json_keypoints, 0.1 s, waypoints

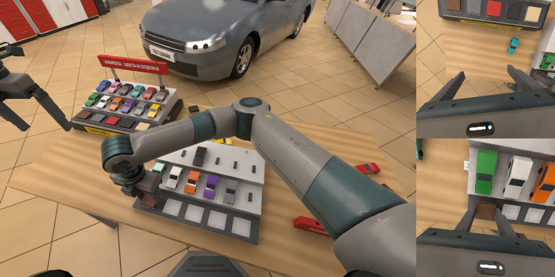R 352 204 39, 0 0 -100, -26 -97 0, 55. L 505 521 238, 0 0 -100, 0 -100 0, 128. Base. Head 0 48. Camera 134 4 597, 67 0 -75, 0 -100 0
{"right": {"points": [352.4, 204.1, 158.9, 361.9, 240.2, 38.9, 342.7, 167.9, 38.9]}, "left": {"points": [504.6, 520.9, 358.3, 505.0, 446.6, 238.5, 505.0, 594.6, 238.2]}, "base": [0.0, 0.0, 0.000], "head": [0.001, 0.837]}

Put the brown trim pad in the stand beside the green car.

{"right": {"points": [352.3, 204.9, 154.4, 360.5, 236.4, 34.4, 343.9, 173.7, 34.4]}, "left": {"points": [505.2, 520.7, 358.2, 505.1, 446.8, 238.1, 504.9, 594.8, 238.2]}, "base": [-0.3, 0.2, 0.000], "head": [-0.002, 0.837]}
